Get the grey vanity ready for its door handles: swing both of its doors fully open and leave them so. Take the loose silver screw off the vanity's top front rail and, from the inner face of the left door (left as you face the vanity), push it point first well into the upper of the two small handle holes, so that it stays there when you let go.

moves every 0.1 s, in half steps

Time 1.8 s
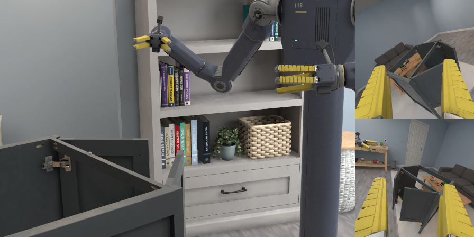C514 R473554787486507401401491513110e551600847 L565563605402507518519537591110e707574605

L500500500500500500488
L489506505501500497500
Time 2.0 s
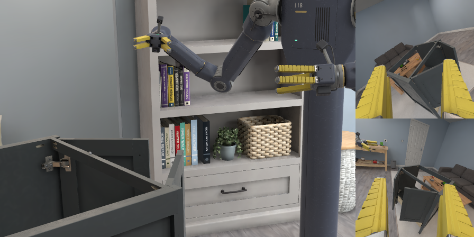C514 R473554787486507401401490513110e551600847 L565563605402507518519537591110e707574605

L476514514500502491476
L450526530499504485500
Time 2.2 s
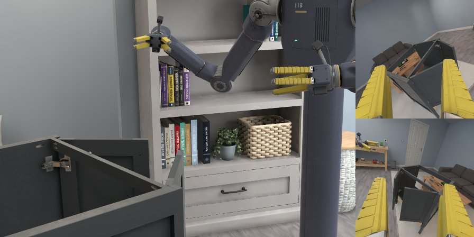C514 R473554787486507401401490513110e551600847 L561565607402511518521537591106e705573604

R500500500500500500490 L426540544497506477465
R497506490502502499500 L404552555498508470500e390508481
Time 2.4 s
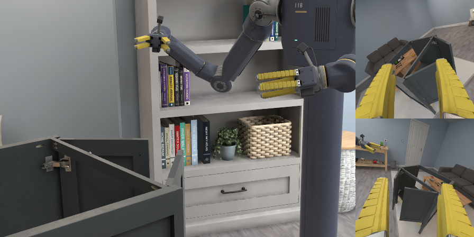C514 R473554786486507401401490513100e551600847 L553569612404520521527535590082e697572601

R495514473504506496486 L397556558499510467474
R491528446512512492500 L396558561498510465500
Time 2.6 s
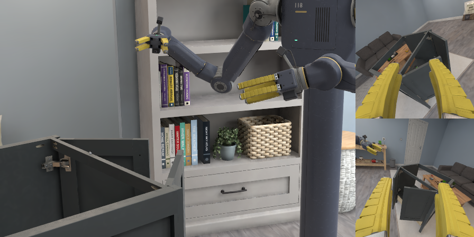C514 R473556783484510402402492516090e552601846 L542575619408531525534532588063e684574600

R486544420516518487486 L395558562498508465487
R483554399521522483500e494520470 L396558561496508466500
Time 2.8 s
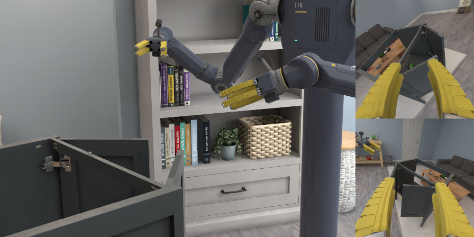C514 R471561774478517404403496522080e552602845 L531582625413542527540528587052e670574600

R482558388522524482486e485518465 L396558561496508466481
R482560384525524483500e474512466 L395558562498508465500
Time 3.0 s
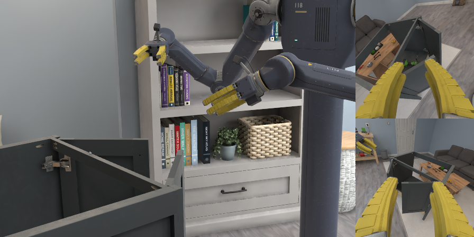C514 R469567762471527408405500530071e550604841 L520588631420552529546524585040e655573601

R482562384525526483486e466508463 L395558564498508465482
R482562384524526481500e454504458 L397556563498508465500
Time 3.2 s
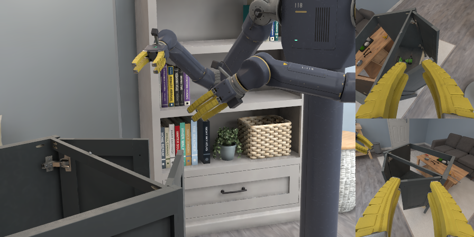C514 R467574749465536414408503538061e546605837 L509594638428562531552518584028e640570604

R482560384522526482486e444502450 L396556561496508466483
R482560388522526482500e436498440 L398556560496508466500
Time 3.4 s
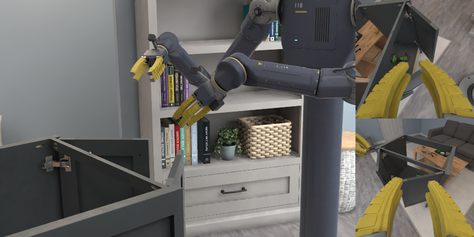C514 R465580737460545420412505547051e541605832 L498600645437570533556512582017e624567610

R482558393523524484500e432496431 L402554558497508468500
R486550404521522485489e436494431 L419548548497506472500
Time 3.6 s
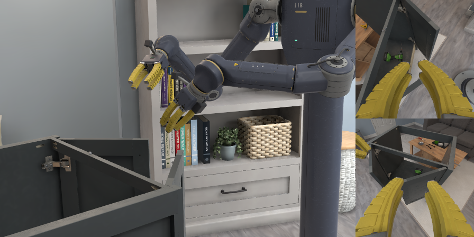C514 R463586726457554428416506554049e534605825 L488605650447577534560506580017e609563619

R489540425516518487500 L444542535498504483500
R492530439513514489500e445470474 L465536520499502489500
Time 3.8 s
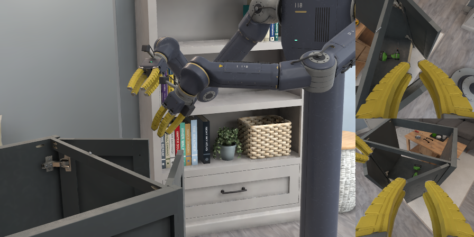C514 R462590719455559433420507560041e529605819 L483609654452580535561503579017e599561627

R492528444512510492500e419426516 L472536516500502491500
R491526446512510492489e396384539 L474534515498502492500
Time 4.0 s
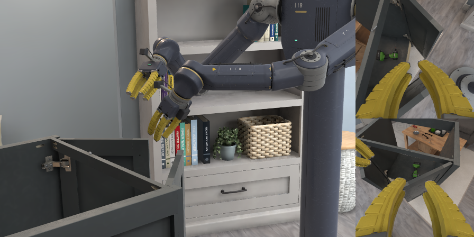C514 R461592713454564438423506563039e521598819 L480613655455582535562501578017e594560632

R493526454509510491500e397370531 L485532510
R495524458507508492500e408374513 L495532503499500498500
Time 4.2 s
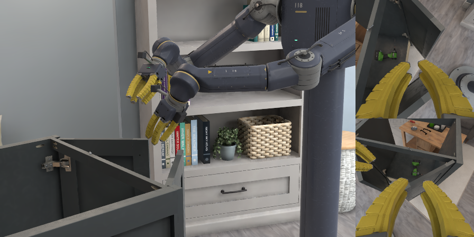C514 R461595708454567442425506566031e510585822 L479616656456583535563500578017e591560636

R495524462507508492500e419386494 L500532500
R494522465508508494500e429398475 L501532502
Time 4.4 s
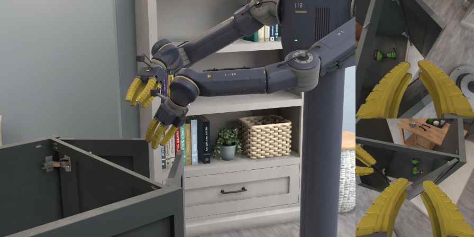C514 R460597704454569445428506569031e501573822 L479620656456583535563500578017e590562638

R493522463510508493500e438414462 L502532499499500498500
R491524460509508491489e446430446 L506530499499502498500
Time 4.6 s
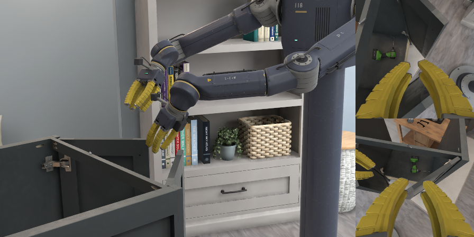C514 R459600700454572449430505571031e495564818 L479623656457583535563500578017e590563639

R491528451511510490500e455450429 L516528501496506497500
R491530442513512489500e463470413 L529528499496508497500
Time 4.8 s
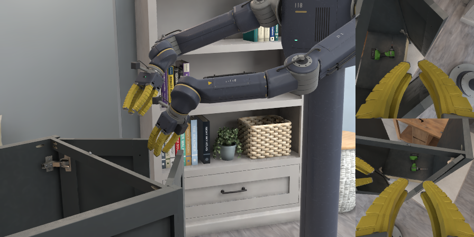C514 R458603695454576453433505574031e490559811 L481626656459584535565500576017e591564639

R491532437513514489500e470484405 L533526499496510497500
R488540428514516488500e479500387 L553520494496510496500
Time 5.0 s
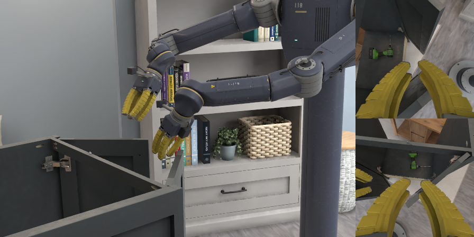C514 R457606688455579459437504578021e487557801 L485628656461585535567500574017e593566638

R488554414518518487493e488510365 L580510494495508494500
R491568420518516487500e494508373 L602510485497502495500
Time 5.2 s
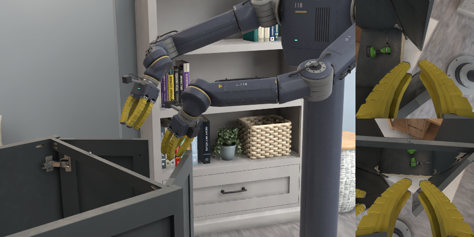C514 R456612679457584467442502582017e486558788 L494629655463587534569501572017e599568631

R495576445512512492500e498500407 L607508482499496498500
R497572477507508496500e503504452 L594502482502494499500
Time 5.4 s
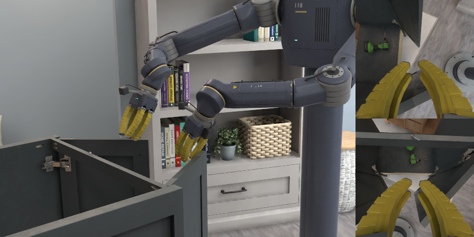C514 R455621674458586472446500584017e485558777 L505630653463587533567501574017e609571623

R500556500e506514486 L573498481502494499500
R502546513e507520505 L559500479502494499500e559496457
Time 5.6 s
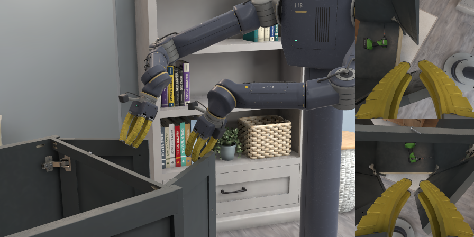C514 R455626675458587474447500584017e486559775 L512630651462587532566501575017e617572617

R503540519 L553500485502494499500e540446442
R506528521498502501500 L545500482502494499500e518390433
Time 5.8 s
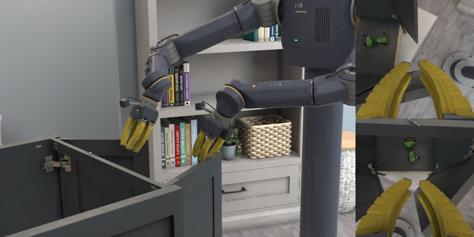C514 R455629676458587474446500584017e486561776 L516630650461587532564501577017e622568612

R505516529 L541498479502494499500e502368441
R507510532500504500500 L538498478502494499500e496378457
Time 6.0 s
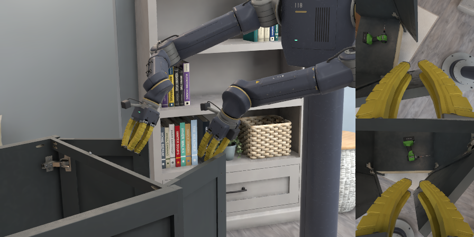C514 R456631680457586474448500585017e487562779 L521630648460586531562500579017e622554605

R506508530 L538500477500494500500e493392472
R508508534500504500500 L538500477499494498500e491400482
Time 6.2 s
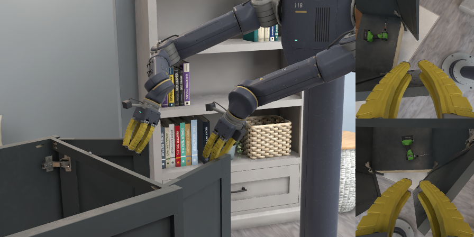C514 R457632683457586474448500586017e487563782 L525630645459586530560501580017e622543602

R509508554500506500500e494482541 L550500470501490497500e487386488
R512504568500510500500e489462550 L561500461502488499500e483372497
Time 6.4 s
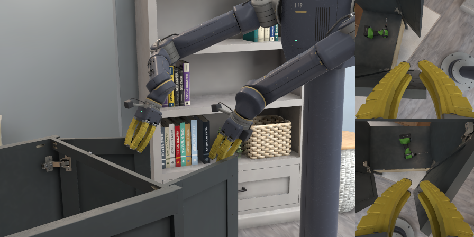C514 R458632689456586475451500587017e487561786 L530630642458586529557500582016e621532601

R508502583500512500500e487450558 L570500447500484500500e484376504
R507502595499516498500e488444562 L573500436499480498500e490394507
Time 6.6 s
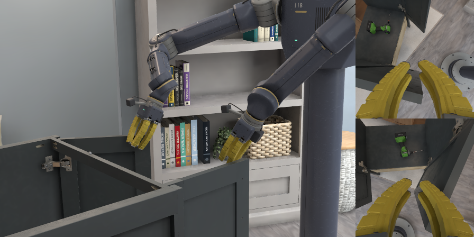C514 R459632698455586477455500589017e485556791 L537630636456586526552501586017e619518601

R500502603501518497500e492442564 L572500430501480497500e514430497
R494502604502518499500e497448564 L562500431501482497500e541470479
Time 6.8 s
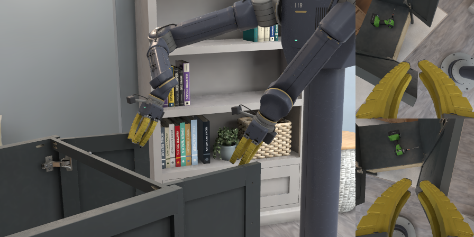C514 R459632708454587480461500592017e484550798 L545629629455586523545500589017e620510601

R484502602500518500500e503458568 L548502440501486497500e554498473
R477502601500518500500e511470571 L536502451501488497500e546506477
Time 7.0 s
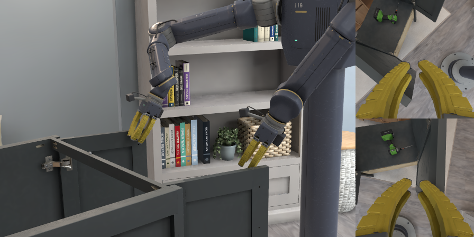C514 R457632719453586483466500594017e484545805 L549630623454586521541499591017e626509598

R468502601500518500500e515478571 L526502462502490499500e536504482
R461502596500518500500 L520500468500492500500e528502488
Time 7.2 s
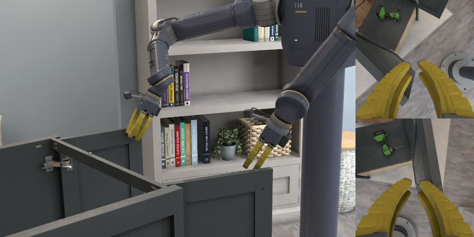C514 R453633729452587486472500596017e486543812 L552630619454586520538499593017e630510596

R453502593500518500500 L518500473e522502491
R447498587500516500500 L512500480500496500500e517502494
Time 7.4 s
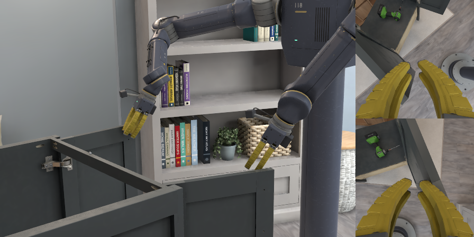C514 R448633739451587489478500598017e488541819 L552629618453586520537499593016e632510595

R447500578500514500500 L513504482e511500495
R453498562500512500500 L512504483499496498500e507498496
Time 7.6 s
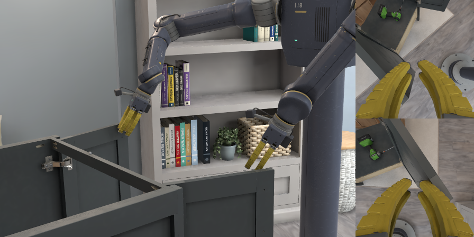C514 R443633747451587491483500599017e489539824 L552629617453586520537499593016e632510595

R461498547500510500500 L513504485e507498496
R467498532500506500500 Le507498496
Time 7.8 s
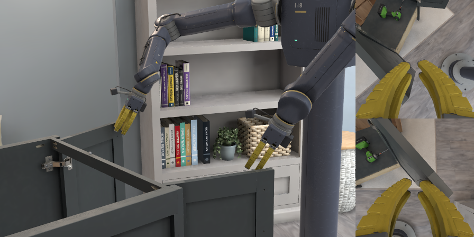C514 R439633751451587493486500599017e490538826 L552629617453586520537499593016e632510595

R476498523500504500500
R485498514501504502500
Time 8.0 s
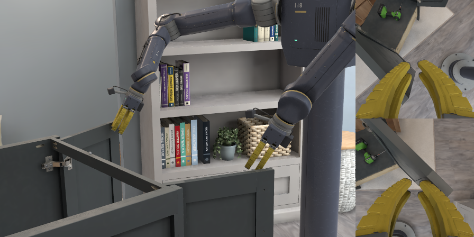C514 R437633753451587493487500599016e491538827 L552629617454586520537499593016e632511595

R493498508
L514504484
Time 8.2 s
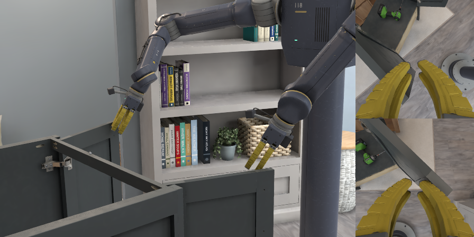C514 R437633754451587494488500599015e491538827 L552629617454586520537499593016e633511595

hold
R495498503
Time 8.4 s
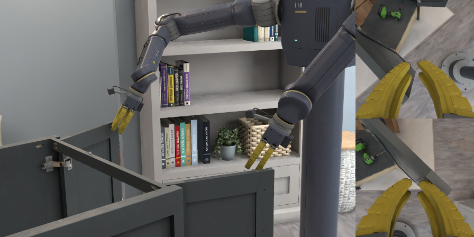C514 R437633754451587494488500599015e491538828 L552629617454586520537499593016e633511595

hold
R498496501 L510500488501496502500
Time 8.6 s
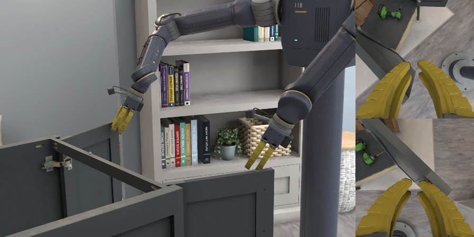C514 R437633754451587494488500599015e491538827 L552629617454586520538499593016e633511595

R504492496 L506496499501500506500
R517480489 L496488515503504514500
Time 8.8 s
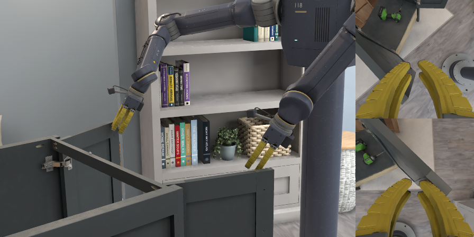C514 R437632753450587494488500599016e491538828 L552629618451585520539500592017e633511594

R534458478 L481478538507508523500
R535444467502496499500 L467466559512514532500e529530486
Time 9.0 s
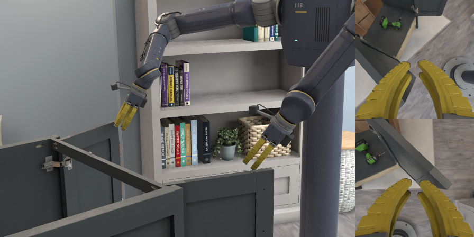C514 R441627750450586494488500599017e491537828 L550626623444579525542501591017e633510594

R522436451503488496500 L461460569513516538500e555562477
R503444429506478495500 L462454571515510544500e574586474
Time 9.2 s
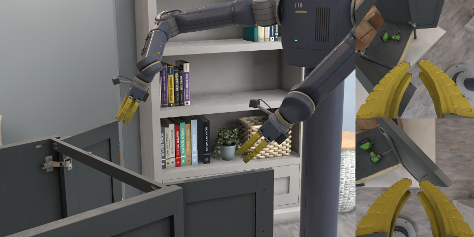C514 R443620745452587492482499598017e490535827 L546622630436570532547503588017e638516592

R482460406509464491500 L463446572521502550500e585610478
R468478386511454490500 L469442563526492552500e593628485
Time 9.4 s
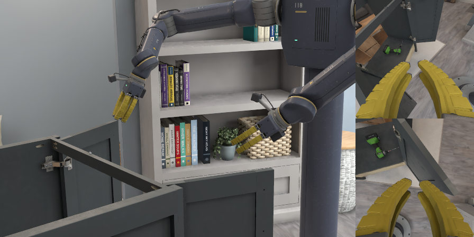C514 R440617735456589489468496595017e488534822 L542616637425555536546504589017e645525590

R462484376508448489500 L479440547532484551500e589628495
R463488373504446491500 L487440531536476549500e574616505
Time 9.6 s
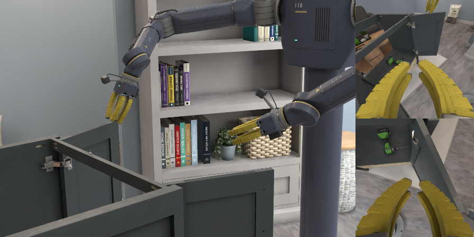C514 R436616722462591484451495587017e484535812 L540610641415537536540501592017e653537589

R467488371500446491500 L493442521539468546500
R471488371495444494500 L496444511539464543500
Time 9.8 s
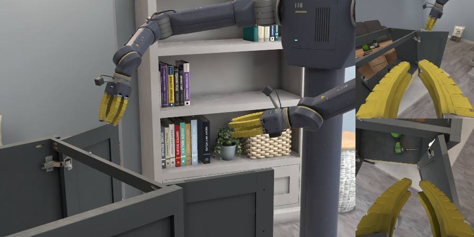C514 R433614708469592477435497576017e482535802 L539604643406519529529493596017e659547590

R474486368492444497500 L497446504539462541500
R478488368488444499500 L497448499538460539500
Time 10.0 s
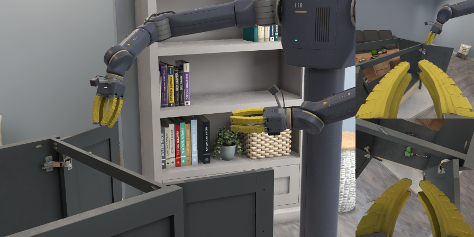C514 R430613694476592469421500561017e480536791 L539599643402503518517484597017e663556592

R482488366483444502500 L497452495539458537500
R486490369480444505500 L496456491537456533500
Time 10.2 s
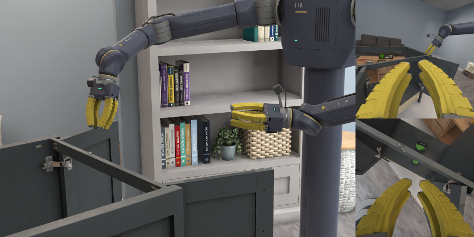C514 R429612681483589459410503544017e480538781 L539594642401490503506472596017e664565596

R488490369478446509500 L496460488538454530500e487592549
R493496374476450510500 L496468484538452528500e476592555
